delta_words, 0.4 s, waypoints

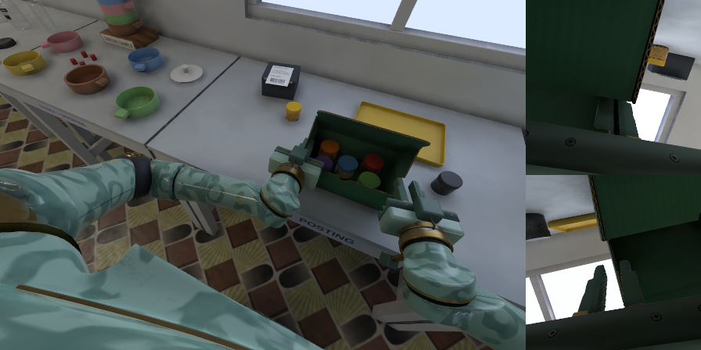R 296 385 241, 28 24 93, -96 2 28, 18. L 113 407 379, 43 18 88, -90 -1 44, 3. Base. Camera 500, 0 82 57, 100 0 0

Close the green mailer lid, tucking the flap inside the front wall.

R right 14 up 41 near 4 tipnear 13 ccw 27 open 9 L left 1 down 2 away 1 tipaway 0 open 1 B500500500
